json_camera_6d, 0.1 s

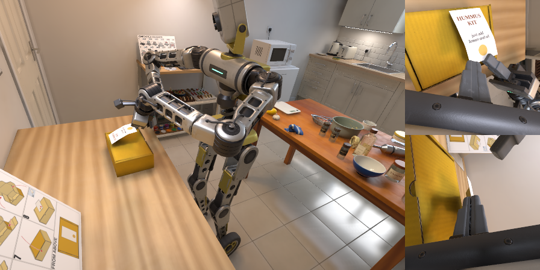R -296 -40 931, -41 54 -73, -2 -81 -58, 0. L -268 -44 838, -49 41 77, 2 -88 48, 0. Base. Camera 1466, 10 -85 -53
{"right": {"position": [-0.296, -0.040, 0.931], "rotation": [0.911, 0.225, -0.346, -0.022, -0.811, -0.585], "gripper": 0.000}, "left": {"position": [-0.268, -0.044, 0.838], "rotation": [-0.870, -0.251, -0.424, 0.018, -0.877, 0.481], "gripper": 0.000}, "base": [0.000, 0.000, 0.000]}

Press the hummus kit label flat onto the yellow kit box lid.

{"right": {"position": [-0.296, -0.040, 0.931], "rotation": [0.911, 0.224, -0.346, -0.022, -0.811, -0.584], "gripper": 0.000}, "left": {"position": [-0.292, -0.056, 0.852], "rotation": [-0.902, -0.042, -0.429, -0.230, -0.795, 0.561], "gripper": 0.000}, "base": [0.000, 0.000, 0.000]}
